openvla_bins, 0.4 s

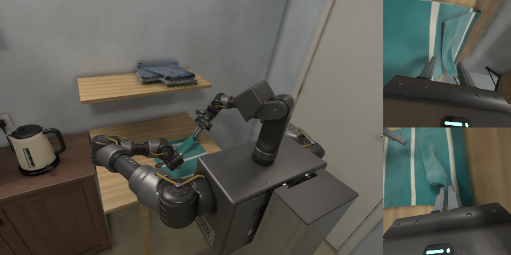R 21 50 1315, -58 81 11, -55 -48 69, 6. L -96 157 1140, -7 4 100, -21 -98 2, 50. Base. Camera 1623, 7 -84 -54

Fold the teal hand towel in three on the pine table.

132 128 122 133 109 121 16 147 124 140 129 133 128 116 128 128 128
